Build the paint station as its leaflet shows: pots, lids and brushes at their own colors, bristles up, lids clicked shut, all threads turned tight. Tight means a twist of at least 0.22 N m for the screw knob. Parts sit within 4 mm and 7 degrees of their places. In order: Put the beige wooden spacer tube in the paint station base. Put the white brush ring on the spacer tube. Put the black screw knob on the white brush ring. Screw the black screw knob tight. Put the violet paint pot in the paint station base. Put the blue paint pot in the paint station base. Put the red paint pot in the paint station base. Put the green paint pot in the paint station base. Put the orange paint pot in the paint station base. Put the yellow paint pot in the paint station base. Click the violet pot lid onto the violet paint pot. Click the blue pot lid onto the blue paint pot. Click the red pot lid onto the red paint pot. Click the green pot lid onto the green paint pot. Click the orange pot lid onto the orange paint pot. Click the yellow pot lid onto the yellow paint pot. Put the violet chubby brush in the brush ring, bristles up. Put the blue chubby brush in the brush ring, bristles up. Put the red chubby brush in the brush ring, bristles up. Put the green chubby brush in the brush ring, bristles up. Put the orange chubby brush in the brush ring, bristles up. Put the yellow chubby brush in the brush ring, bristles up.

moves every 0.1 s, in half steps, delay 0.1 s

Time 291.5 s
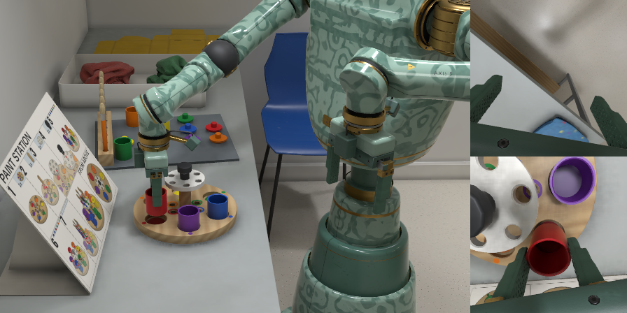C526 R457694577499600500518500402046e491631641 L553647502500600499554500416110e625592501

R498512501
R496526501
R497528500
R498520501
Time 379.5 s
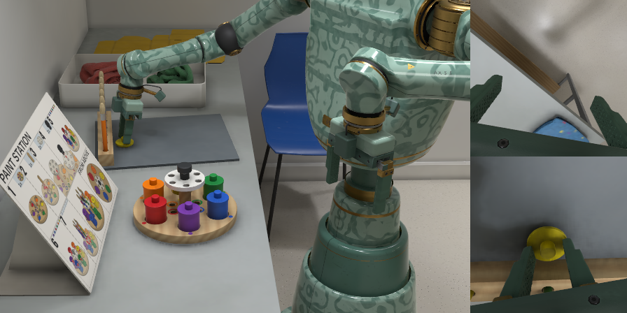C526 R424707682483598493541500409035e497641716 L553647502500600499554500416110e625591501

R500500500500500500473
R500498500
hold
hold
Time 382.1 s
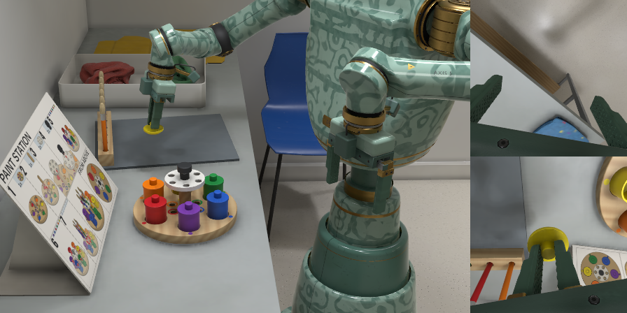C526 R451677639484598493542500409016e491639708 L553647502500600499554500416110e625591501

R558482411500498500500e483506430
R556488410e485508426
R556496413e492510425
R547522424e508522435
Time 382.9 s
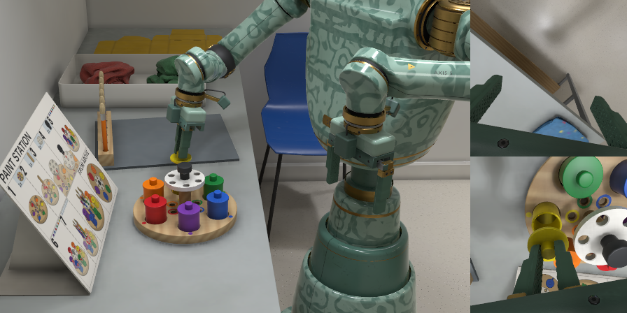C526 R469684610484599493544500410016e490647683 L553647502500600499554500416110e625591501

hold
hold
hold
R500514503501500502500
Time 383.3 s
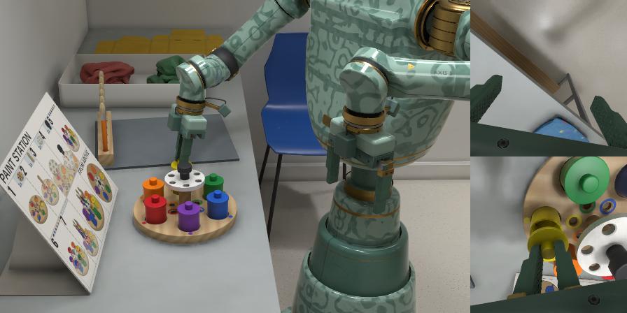C526 R470688610484598492544500410016e493649683 L553647502500600499554500416110e625591501

R500528503
R501528502
R500520500498500501500
R500514500
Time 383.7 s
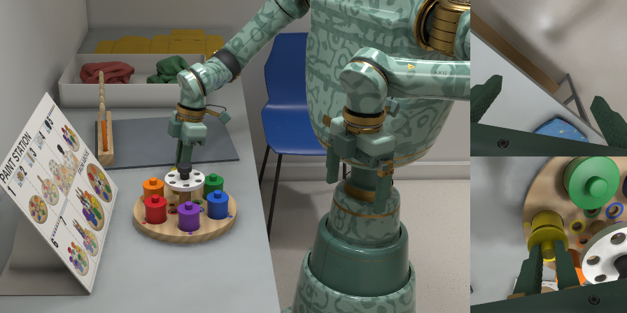C526 R469692610483598493544501410016e494650683 L553647502500600499554500416110e625591501

R500514500
R500514500
R501518502
R501518502
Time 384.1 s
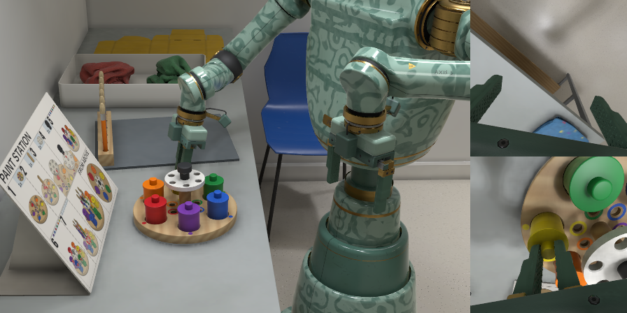C526 R469694610483598492544500410016e495651684 L553647502500600499554500416110e625591501

hold
hold
R501508502
R501500502
R501492502
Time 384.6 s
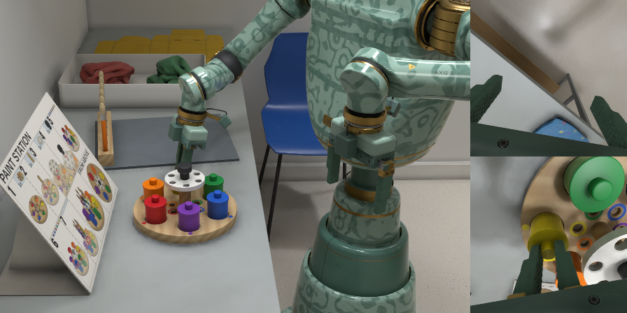C526 R469694610482598492544500410016e495651684 L553647502500600499554500416110e625591501

R501484502
R500486500
hold
R500498500
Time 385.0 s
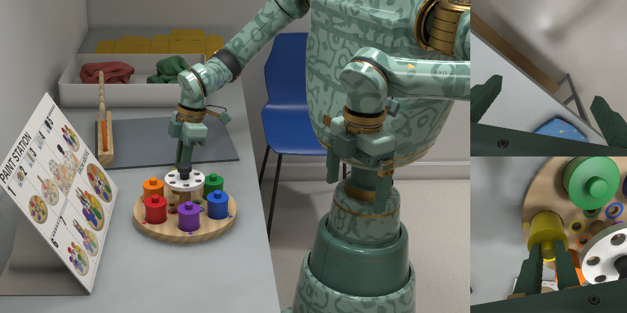C526 R469692610483598492544500410016e494650684 L553647502500600499554500416110e625591501

hold
R501500502
R501508502
R500516500500500500513
R500514500
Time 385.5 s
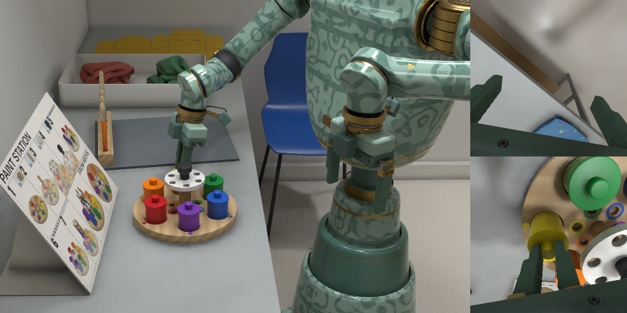C526 R469693610483598492544500410016e494651684 L553647502500600499554500416110e625591501

hold
hold
hold
hold
R500470503
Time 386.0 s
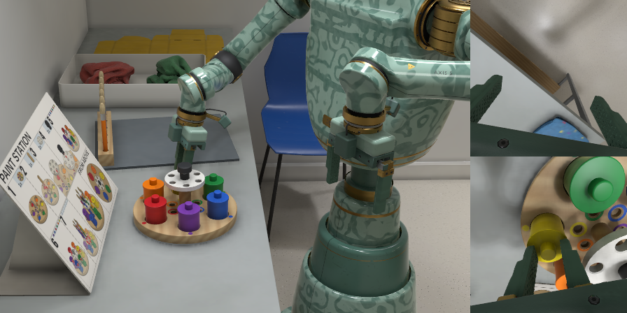C526 R469695610483598492544500410029e495651684 L553647502500600499554500416110e625591501

R496440508
R481424528
R464424551502500499500
R449436571502502496500e468460550
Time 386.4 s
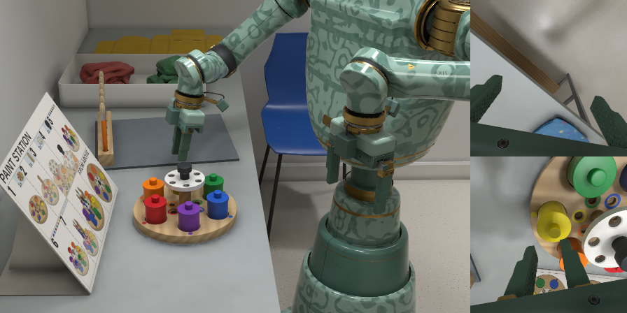C526 R467683614483598492544500410029e491648686 L553647502500600500554500416110e625591501

R442450581502502493500e476462557
R438460587504502492500e483462559
R437464588503502495500e487460558
R436468591503502495500e492462557
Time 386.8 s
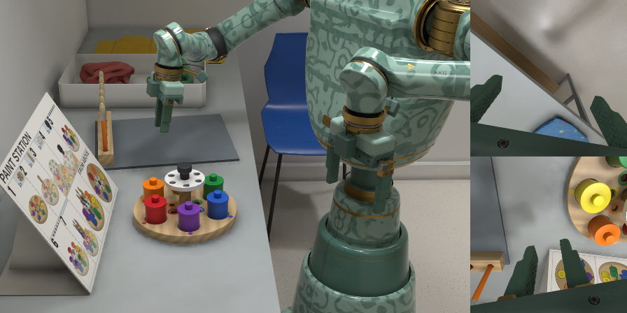C526 R455673631487599494543500410029e486640697 L553647502500600499554500416110e625591501

R436470591503502495500e495466552
R436470591503502495500e497466545
R437470588502502496500e497466538
R437470588502502496500e496468534
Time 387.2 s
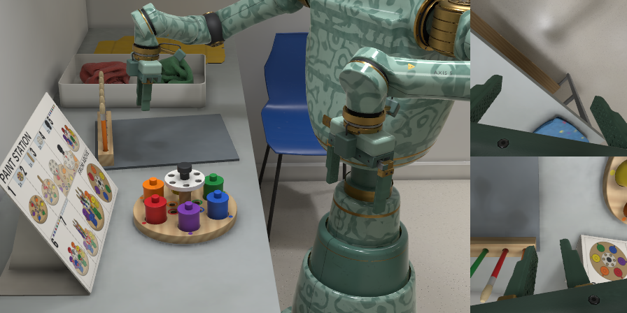C526 R441667649491600496542500409029e485632708 L553647502500600499554500416110e625591501

R438470589502502496500e494470525
R438470589503502495500e494470518
R438470587503502495500e490470510
R438470587503502495500e488474501
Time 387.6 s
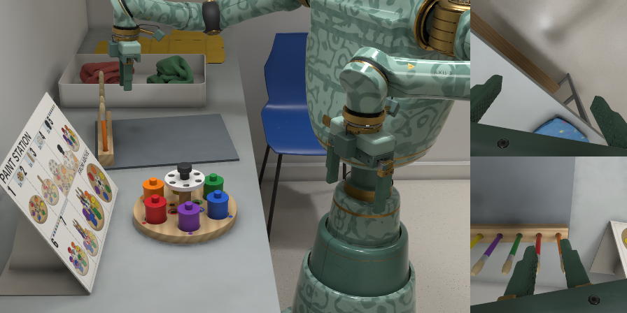C526 R428660668495600497540500409029e484625714 L553647502500600499554500416110e625591501

R437474588503504495500
R435482589
R438496587503502498500
R457522562
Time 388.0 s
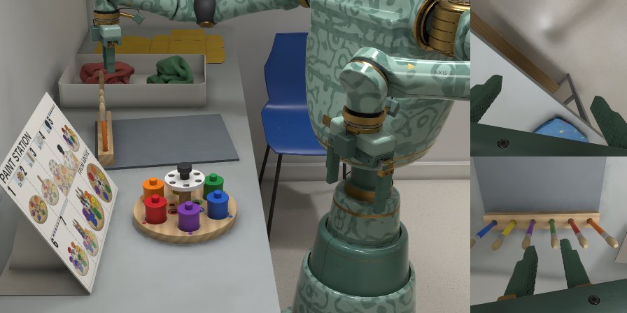C526 R414656686499600498539499408029e481620713 L553647502500600499554500416110e625591501

R478542533
R491534512
hold
hold
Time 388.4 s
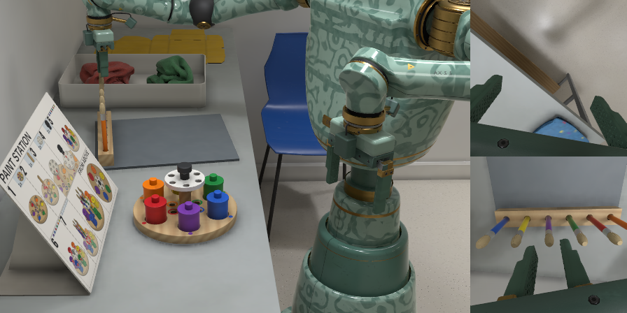C526 R410662693499600499538499408029e479620710 L553647502500600499554500416110e625591501

R500500500
R500500500502500499500
R500500500
hold
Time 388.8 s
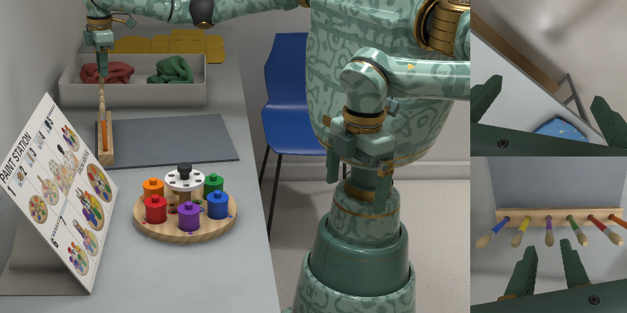C526 R410662693500600500538500408029e479620709 L553647502500600499554500416110e625591501

R500502500
R496518498
R492538496
R492552496
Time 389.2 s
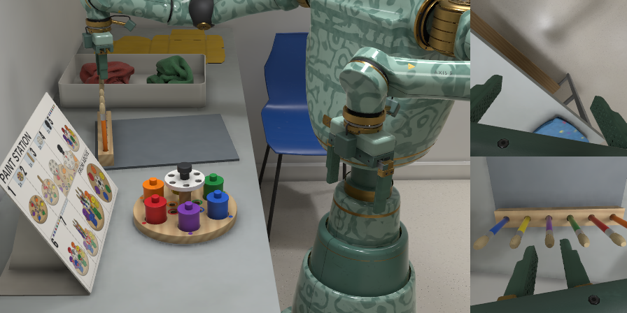C526 R409665693500600500538500408029e479620708 L553647502500600499554500416110e625591501

R497556500
R502554499
R501548502
R500528500
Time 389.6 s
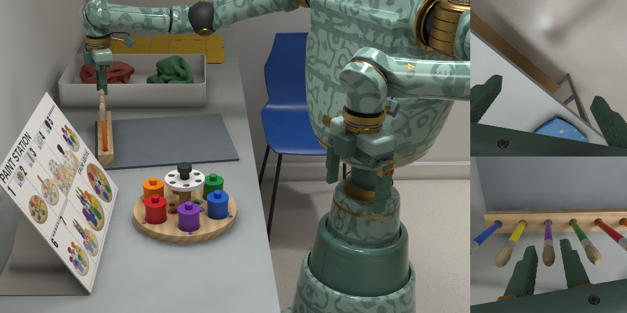C526 R408676693500600500538500408029e479624706 L553647502500600499554500416110e625591501

hold
hold
R501498502498500501471
hold
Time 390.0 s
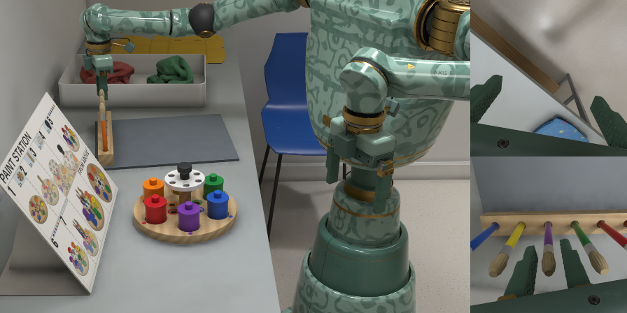C526 R408678693500600500538500408029e480625705 L553647502500600499554500416110e625591501

R500500500500500500500
hold
hold
hold
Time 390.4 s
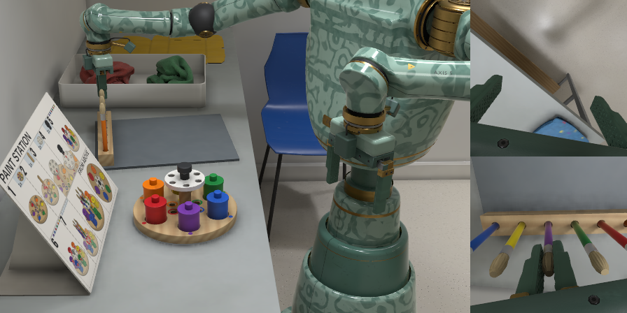C526 R408678693500600500538500408012e480625705 L553647502500600499554500416110e625591501

R500466500
R501432502
R501402502
R502390503
